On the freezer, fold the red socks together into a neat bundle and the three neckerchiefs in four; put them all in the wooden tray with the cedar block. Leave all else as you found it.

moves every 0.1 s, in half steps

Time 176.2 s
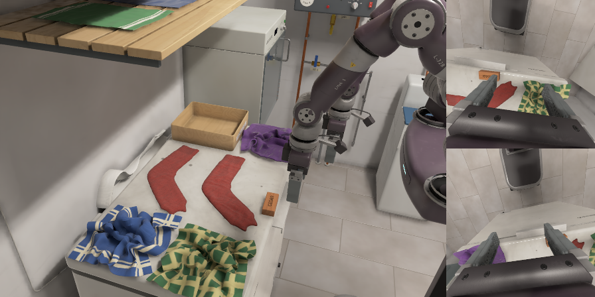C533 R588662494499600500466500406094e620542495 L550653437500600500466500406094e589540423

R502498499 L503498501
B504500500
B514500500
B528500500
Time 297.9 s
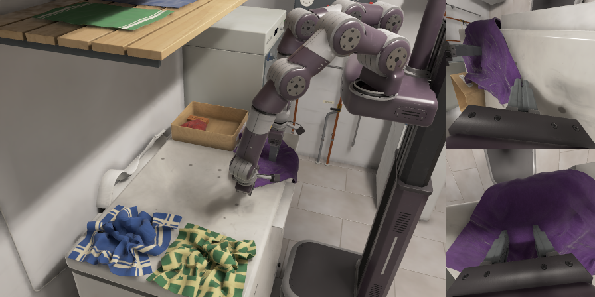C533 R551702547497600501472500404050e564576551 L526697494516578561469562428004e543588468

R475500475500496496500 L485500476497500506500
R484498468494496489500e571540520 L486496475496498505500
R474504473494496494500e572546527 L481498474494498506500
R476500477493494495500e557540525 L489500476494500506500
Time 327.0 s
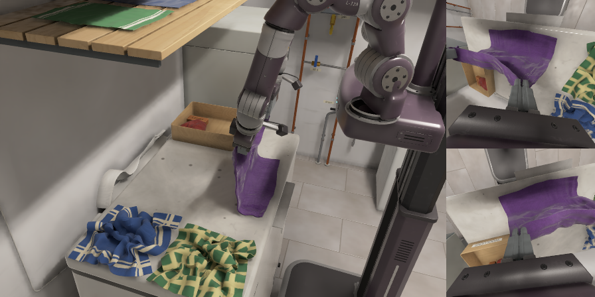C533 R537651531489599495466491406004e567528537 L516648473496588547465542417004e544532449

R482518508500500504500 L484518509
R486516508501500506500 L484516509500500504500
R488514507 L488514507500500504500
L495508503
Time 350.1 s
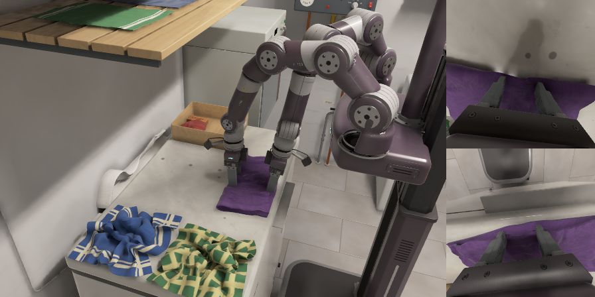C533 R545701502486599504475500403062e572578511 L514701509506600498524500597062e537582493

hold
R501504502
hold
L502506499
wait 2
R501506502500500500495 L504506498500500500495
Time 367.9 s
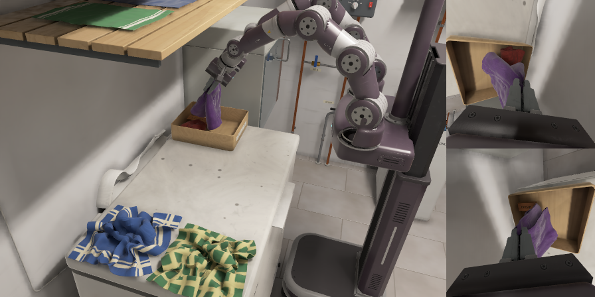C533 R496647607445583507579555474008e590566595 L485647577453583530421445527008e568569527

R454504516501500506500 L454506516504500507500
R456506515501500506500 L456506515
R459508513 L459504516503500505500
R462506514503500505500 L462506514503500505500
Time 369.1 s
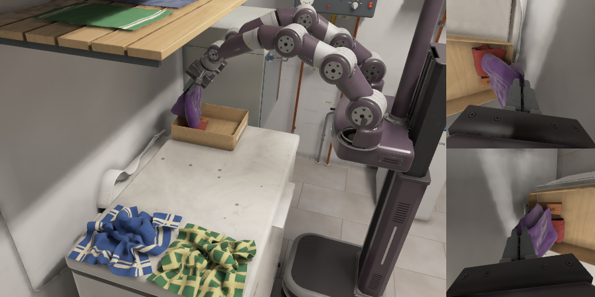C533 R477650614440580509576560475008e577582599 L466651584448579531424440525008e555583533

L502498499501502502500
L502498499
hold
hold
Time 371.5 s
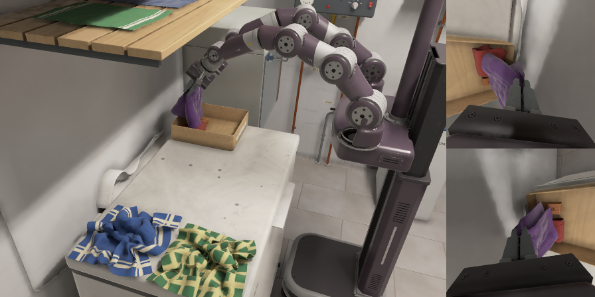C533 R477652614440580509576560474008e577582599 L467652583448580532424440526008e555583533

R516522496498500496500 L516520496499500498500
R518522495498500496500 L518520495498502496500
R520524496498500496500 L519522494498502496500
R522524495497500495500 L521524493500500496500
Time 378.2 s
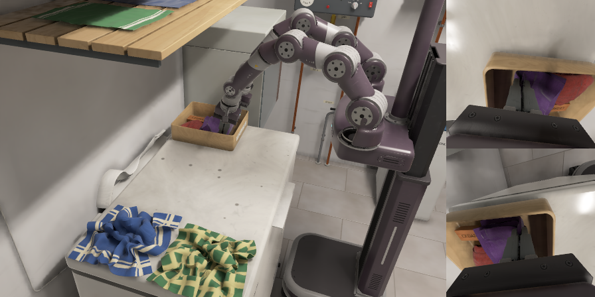C533 R513692602477597495593521468007e576586598 L503692571485597519408480532008e556589534

R511516496498500492500 L511516496496498493500
R506510499 L507508496
L504502498499500498500
hold
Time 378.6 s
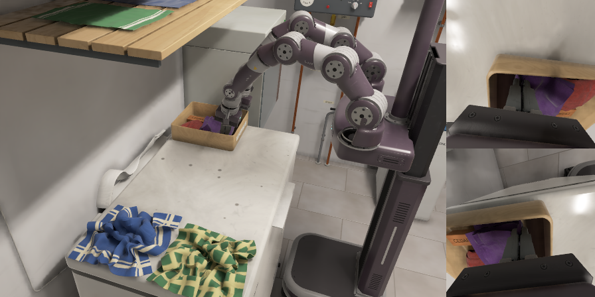C533 R515694602480598494593517468007e575588598 L504694571488598517407483532008e555590535

hold
R499500498500500500510 L497496499501500502510
R496498500500500500524 L492496502501500502524
R492496502 L490496503
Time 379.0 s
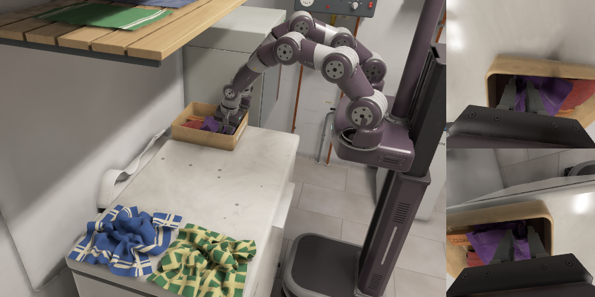C533 R514694602480598494593517468031e574588598 L503694571487598518407482532033e555590535

R489494504 L490494503
R492490502 L495490503
R500486500 L500486500
R504474500 L504474495
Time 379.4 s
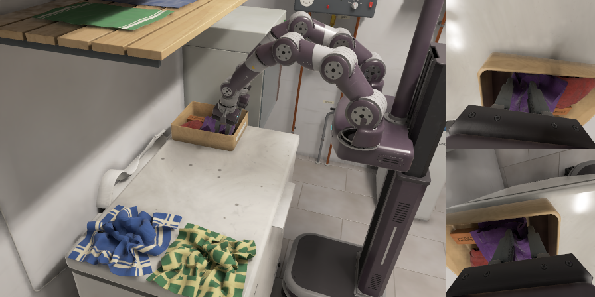C533 R512693602480598494593517468031e574588598 L502692572487598518407482532032e554590535

R508464502 L505464493
R511452503 L507452492
R514444504 L508444489
R516438509 L508438482
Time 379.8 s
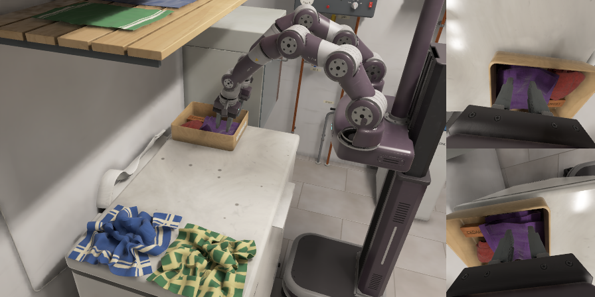C533 R514683603480598494593517468031e578581598 L503683570487598518407482532032e558583532

R518436513 L508436477
R521442513 L509442479
R519452510 L507452480
R512472505 L505472488
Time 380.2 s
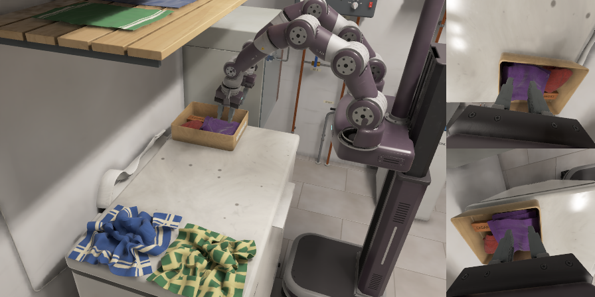C533 R518670606480598495593518468031e585573599 L504670565487597518407482532032e562575528

hold
L502500499
hold
R504498500498502501519 L505498497500498500518
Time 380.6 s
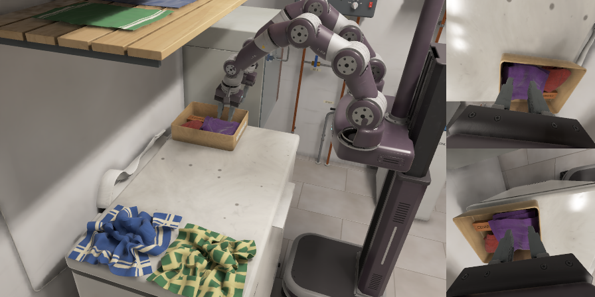C533 R518670606480598494593517468031e585572599 L504670565487598518407482532032e562574527

R514496492497510499500 L514496488501490497500
R525496484498518496500 L521494477502482495500
R532496480498524496500 L526494469502478495500
R533496477497526495500 L529496466501476493500
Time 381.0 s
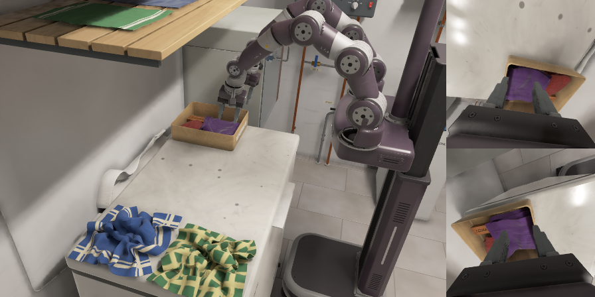C533 R523669603481598495589515456050e588569598 L508669560488598517403485521050e565571525

R533496477496526493500 L529496466501474493500
R533496477496526493500 L529496466502474492500
R535498476497528495500 L533496464502472492500
R536498473497530495500 L534498463502472492500
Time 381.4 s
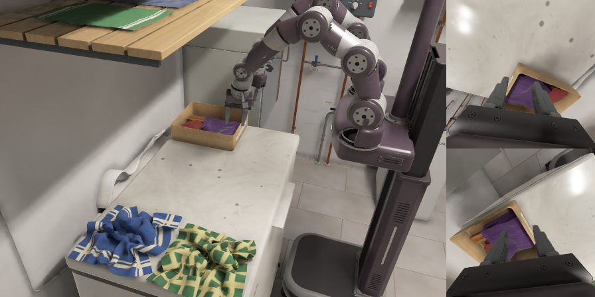C533 R530669598484599496578510439050e591566595 L514668553490598517400490500050e568567521

R536498471496530493500 L533498461502470492500
R536498471496530493500 L532498462501470490500
R536498471496532493500 L532498462501470490500
R535498472496532493500 L531498460500468491500
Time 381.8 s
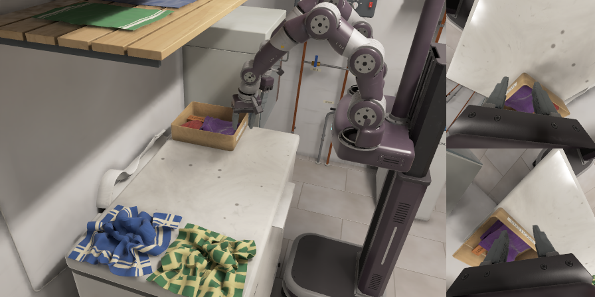C533 R537669591488599497561505421050e594563591 L521668544493598517403497477050e572564516

R535500472497532495500 L532500459500468491500
R535502472497534495500 L532502459500470491500
R534504470499534494500 L532504459499468489500
R531506469500534496500 L531506460499468489500
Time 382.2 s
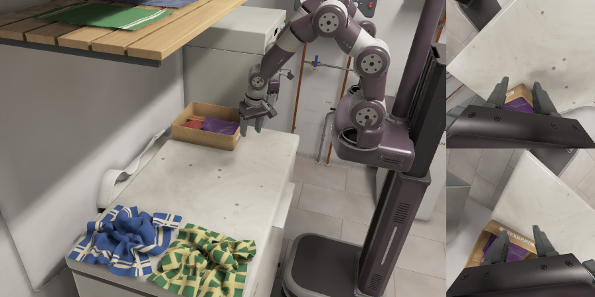C533 R544670585491600498539501408050e597561588 L528669535496599516412504454050e575562512

R530508467500534496500 L528510459500468491500
R531510469498534496500 L530510458500468491500
R531512469498532496500 L529512461499470489500
R529512470500532496500 L528512464499470489500
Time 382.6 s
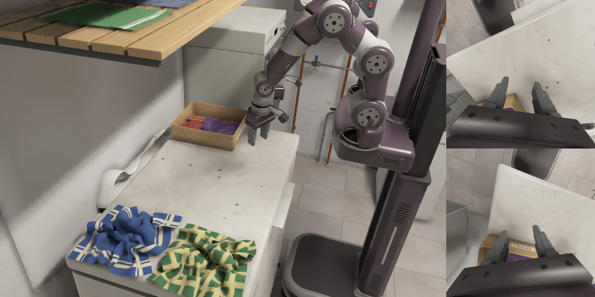C533 R551672578493600499514500401050e598561583 L534672526500599515426510434050e577561508

R526512469500532496500 L526514465498470492500
R525514470498530496500 L526514465498472492500
R526516472498528496500 L525514466500472491500
R524516473498528496500 L523516467500472491500
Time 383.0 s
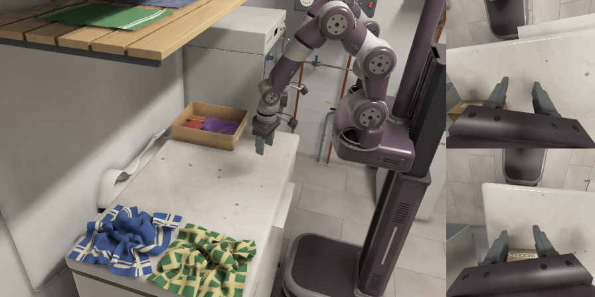C533 R556676571496600500491500400050e598562579 L539675518503599515444514419050e577561505

R521514472500528496500 L521516468499474494500
R519514473500526496500 L520514471499476494500
R519514476498524496500 L519514473499478494500
R516514480499520498500 L517514477499480494500
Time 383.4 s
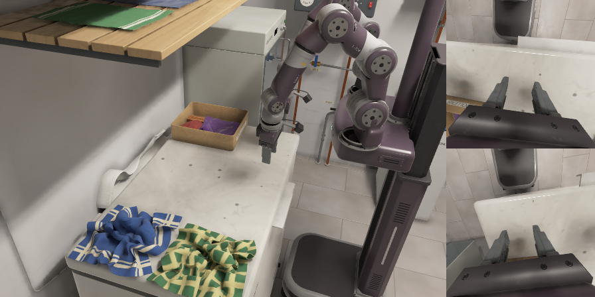C533 R560679565499600500471500404050e597563575 L543679511505599516461517409050e575562501

R511508487499512498500 L513508486500488496500
hold
hold
L502496504498500501500
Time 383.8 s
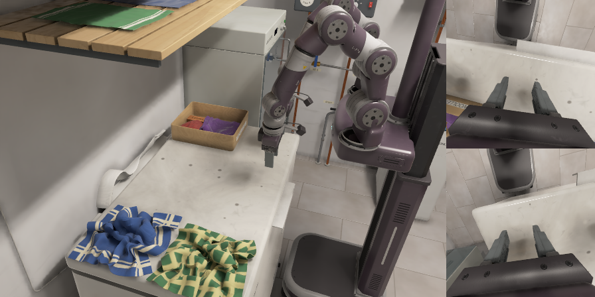C533 R561680563500600500466500406050e597564574 L544680509506598517466518407050e575563500

hold
L503498501
hold
R503490501e502490499 L503490501e500492500
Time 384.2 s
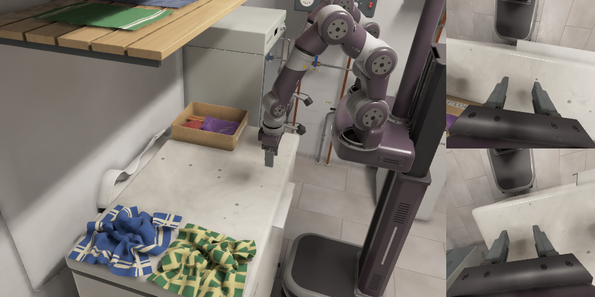C533 R561680563500600500466500406050e597564574 L544680509506599516466517407050e575563500

R503474501e502476499 L503474501e500476500
R503460501e503462501 L503460501e502462499
R503450501e505454502 L503450501e504456500
R503448501e505452502 L503448501e506454499
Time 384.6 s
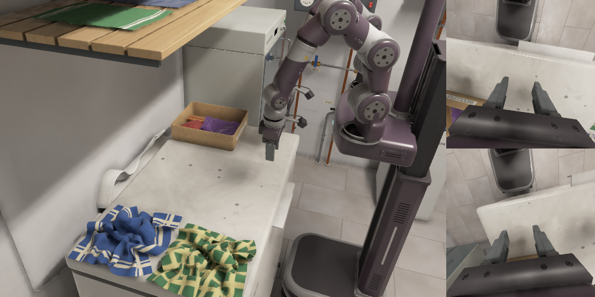C533 R561672563500600500466500406050e598557575 L544672509506599516466517407050e576555500

R503454501e503456501 L503452501e502456499
R503462501e499460498 L501460502e497460499
R503462501e497460499 L501462502e497462499
R503458501e500458500 L503458501e500460500
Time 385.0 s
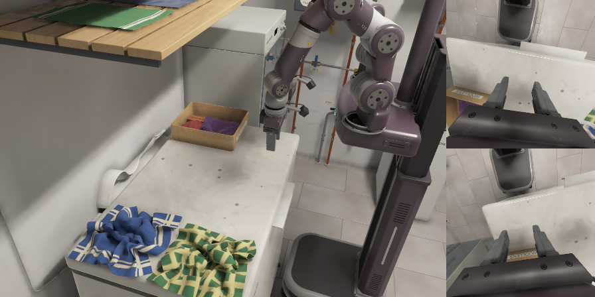C533 R561663563500600500466500406050e598547575 L544663509506599516466517407050e576546500

R503464501e497462499 L503462501e496462500
R504478503e492474498 L503476501e490474499
hold
hold
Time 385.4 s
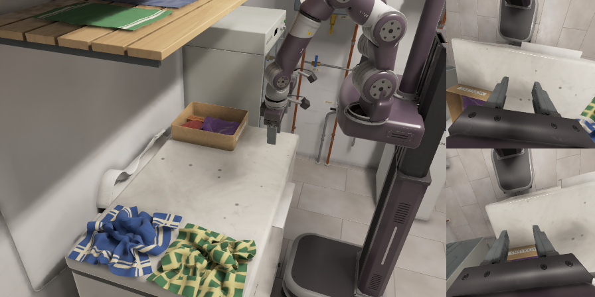C533 R561658563500600500466500406050e596542574 L544658509506599516466517407050e574540500

hold
hold
hold
B500501500
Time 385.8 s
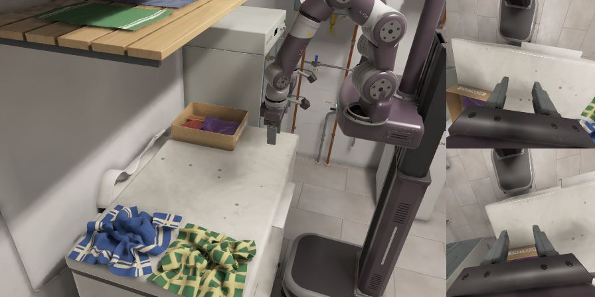C533 R561658563500600500466500406050e597542574 L544658509506599516466517407050e575540500

B500507500
B500515500
B500523500
B500530500
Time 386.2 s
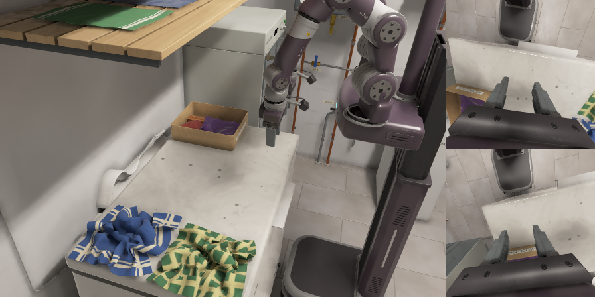C533 R559658559500600499466499406050e595542569 L542657505506599516466517407050e573540495

L501500493 B500537501
B500545501
B499550500
B499555500
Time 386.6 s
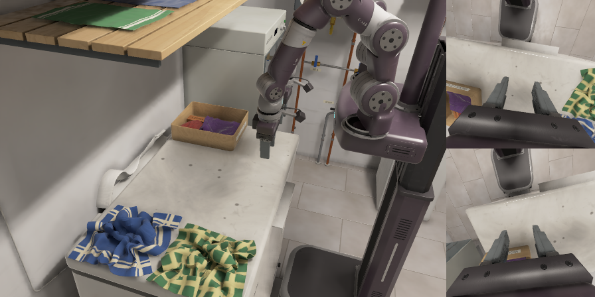C533 R552658540500600499466500406050e588542551 L536658486506599516467517407050e566540477

B500559501
B500562501
B500565501
B500567500
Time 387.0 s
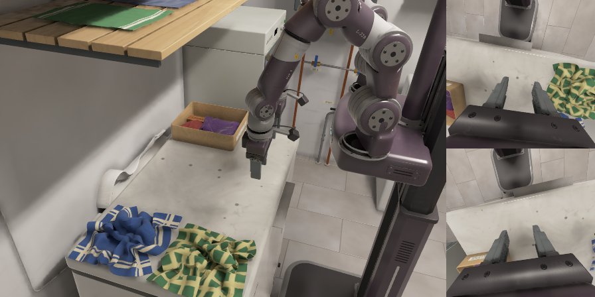C533 R543658514500600500466500406050e579542525 L526658460506599516467517407050e557540451

B500567500
B499566501
R503498501 B499565501
B500562501
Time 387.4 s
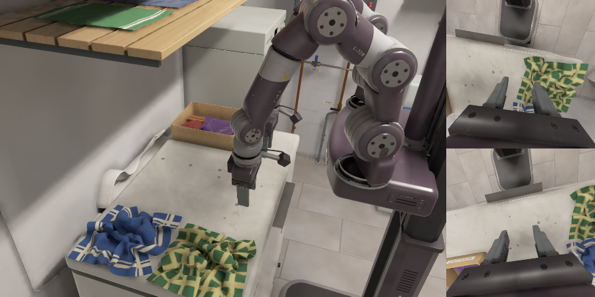C533 R533658485500600500466500406050e569542497 L517658432506599516467517407050e547540423

B500558500
B500553500
B500549501
B500542501
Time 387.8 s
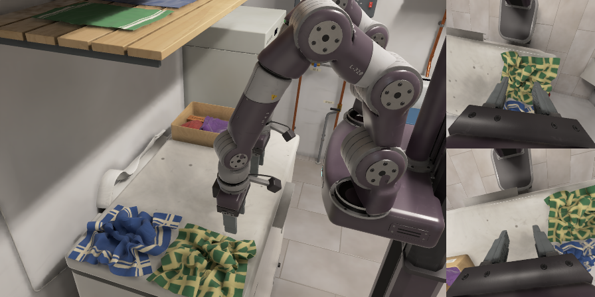C533 R524658463500600500466500406050e561542474 L508658409506599516467517407050e539540400

B499536500
B499528500
B500521500
B500513500
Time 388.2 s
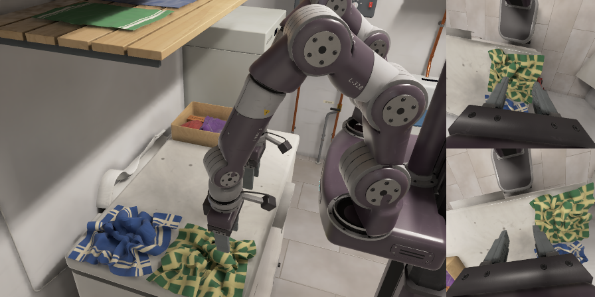C533 R520658450500600500467500406050e556542462 L504658396506599516467517407050e535540388

hold
hold
hold
hold
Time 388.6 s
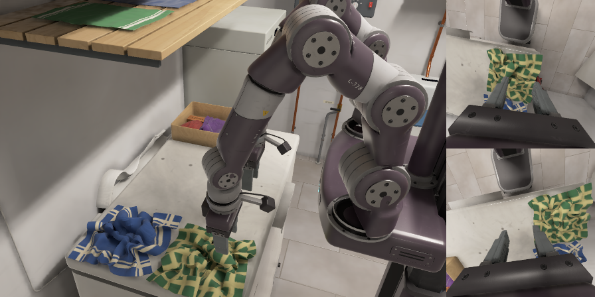C533 R520658450500600500466500406050e556542461 L504657396506599516467517407050e535540387

hold
hold
hold
hold
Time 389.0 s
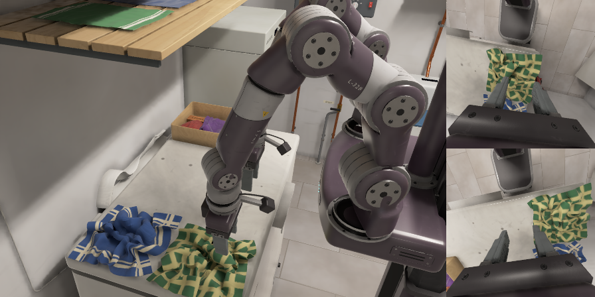C533 R520658449500600500466500406050e556542461 L504658395506599516467517407050e534540386

hold
R480500504501500502495 L482500508496494502496
R458502507502500504500 L457502513495486503500
R446506509501500506500 L444504515493482504500
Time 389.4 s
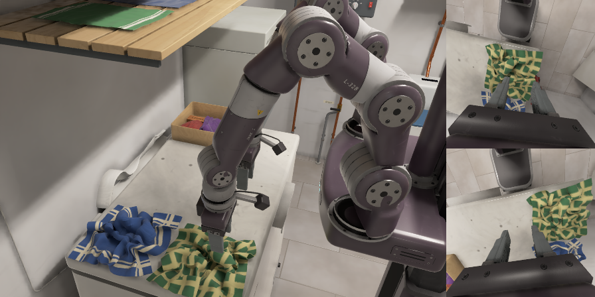C533 R515658450499600501466500406045e554543461 L499658396504599514472515405046e532541388

R440508508501500506500 L442506519491482505500
R440510508501500506500 L440510520491480505500
R440512508502502508500 L440512520491478505500
R438516507502502508500 L440514520490478508500
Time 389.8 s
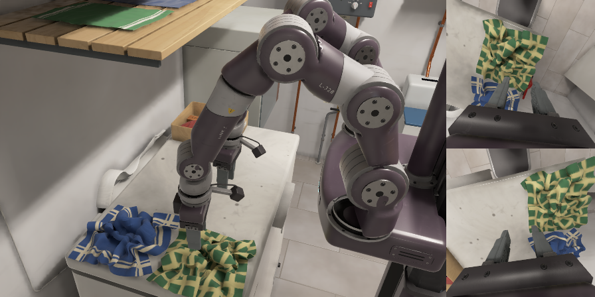C533 R502661452495600502466500406045e547549461 L485660400500600508486508401046e524545392

R438518507502500508500 L438518520490478508500
R438520507502500508500 L438520520491478505500
R439524506 L443522520493478504500
R443528504503500505500 L445526521495476503500
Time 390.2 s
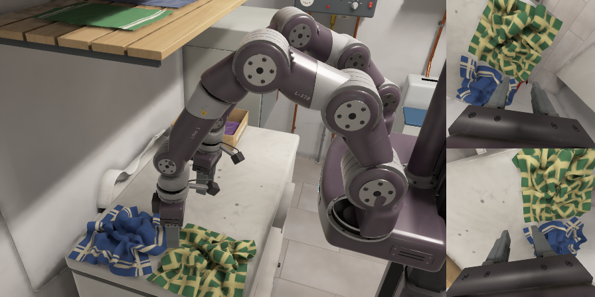C533 R487666453491600503466500406045e539558461 L471665405496600501503501400046e516553397

R445530503 L448530522497478499500
R447534504500500504500 L451534523502478499500
R452538504 L454540523502478499500
R454540503500500504500 L458542523502480499500
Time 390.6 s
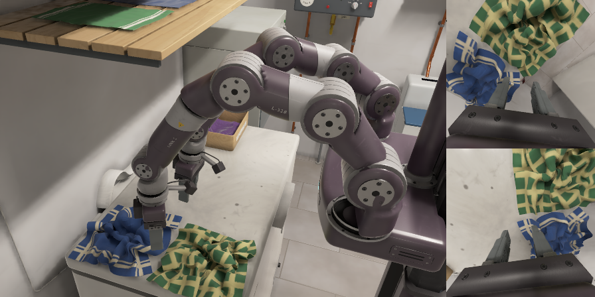C533 R475674454489599504466500406045e532570461 L460674410498600499521500402046e507564401

R457540501 L462542523502482499500
R463540500500500504500 L468542520502484499500
R470534500 L472538515502486499500
R485520502 L485522510500492500500
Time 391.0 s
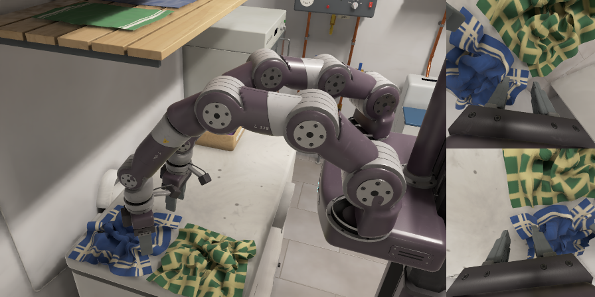C533 R466683454488599505466500406045e528582461 L452683414500600500533500406046e501577403

R496506502
hold
hold
hold
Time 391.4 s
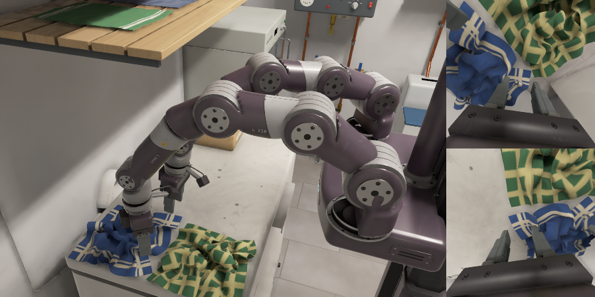C533 R466683454487599505466500406045e527583461 L451684414500600500534500406046e501578404

hold
hold
L501498502
hold
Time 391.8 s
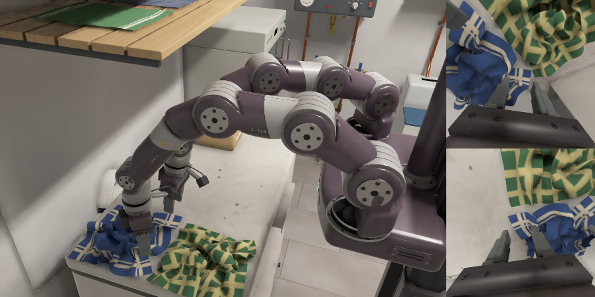C533 R465684454487599505466500406045e527583461 L451684414500600500534500406046e500578404

hold
R500512500500494500497 L501512497500494500492
R497526499500490500500 L498526496500490500500
R498534501499488498500 L495534496500488500500
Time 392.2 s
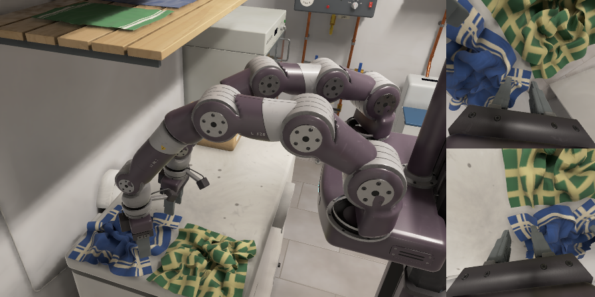C533 R465687454487599504469500405042e527586461 L450687414500600500537500407038e499581403

R500536500499486498500 L498536496500488500500
R503538501500490500500 L501538497500490500500
R503538501500494500500 L502536499501494502500
R503536501500496500500 L503534501
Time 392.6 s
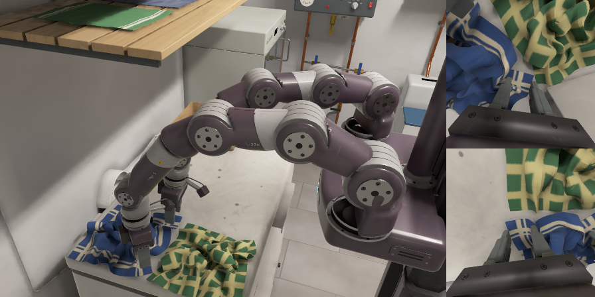C533 R465695454488599503477500403042e525594461 L450696413500600500544500410038e497588403

R503530501 L504530503
R503516501 L503516501500500500500
L503502501
R504498503
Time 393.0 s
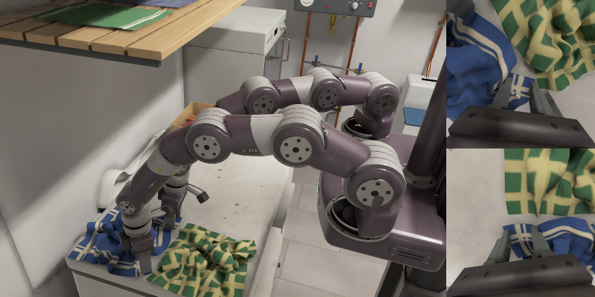C533 R464700454488599503478500403042e525599461 L450700413500600500544500410038e497592403

hold
hold
hold
R503500501 L501500502
R503502501 L503502501
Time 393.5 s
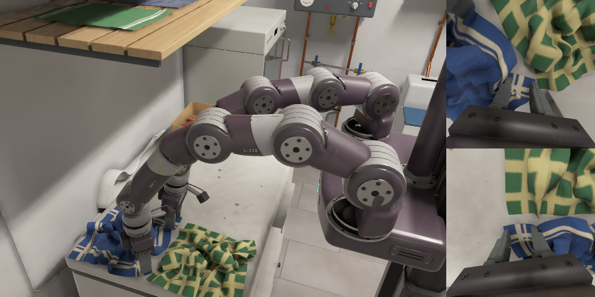C533 R465700454488599503478500403042e525599461 L450701413500600500544500410038e497592403

R503504501 L503504501
R501504502 L503504501
R501504502 L503504501
R501504502 L503504501
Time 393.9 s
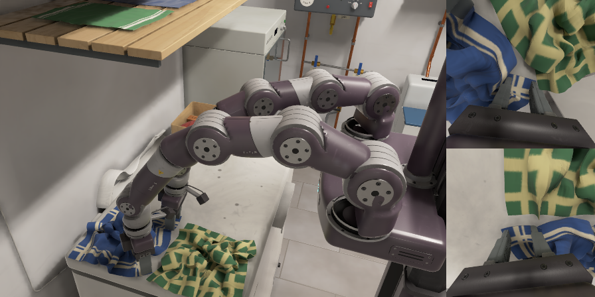C533 R464701454488599503478500403042e525600462 L450702413500600500544500410038e497594403

R503504501 L503504501
R503506501 L503506501
hold
hold
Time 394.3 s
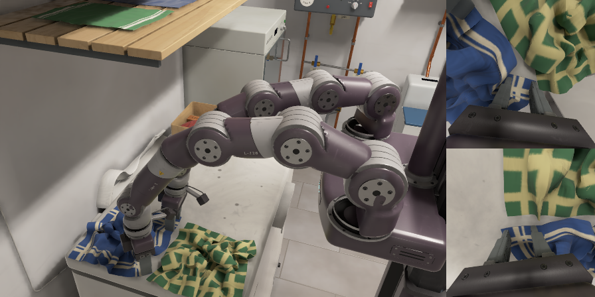C533 R464702454488599503478500403042e525601462 L450702413500600500544500410038e497594403

hold
R503508501
R503506501500500500494 L503506501500500500494
hold
hold
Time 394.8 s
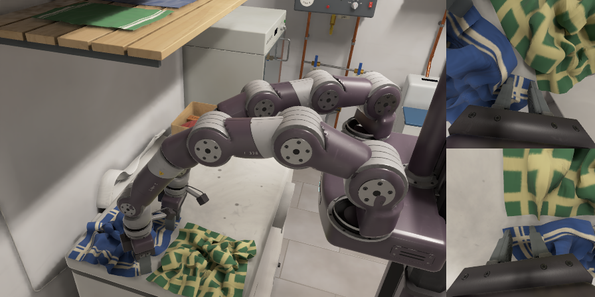C533 R464702454488599503478500403036e525602462 L450702413500600500544500410032e497594403

hold
R504506503500500500494 L503506501500500500495
L503504501
R504504503
hold
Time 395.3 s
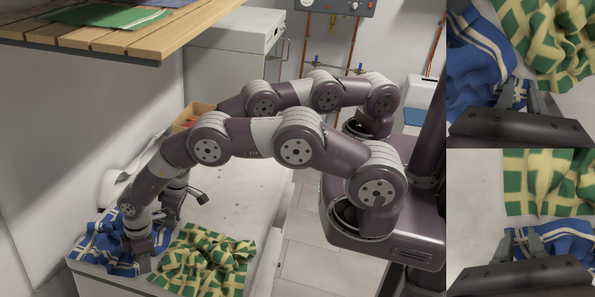C533 R464702454488599502478500403030e525601462 L450702413500600500544500410028e497594403

R503506501500500500494 L504506500500500500494
hold
hold
L504506500499500498500
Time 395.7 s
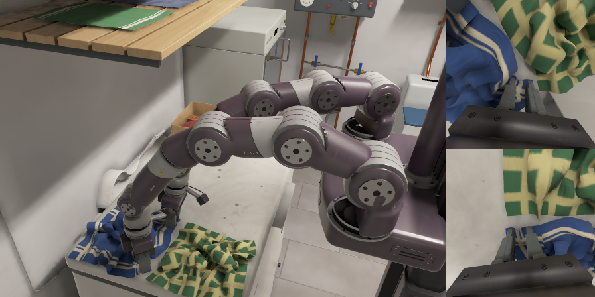C533 R464702454488599502477500403025e525601462 L449702413499600500544501410022e497594403

R504504503502500499494 L504506500499500498494
hold
R503506501500500500500
hold
L504504500
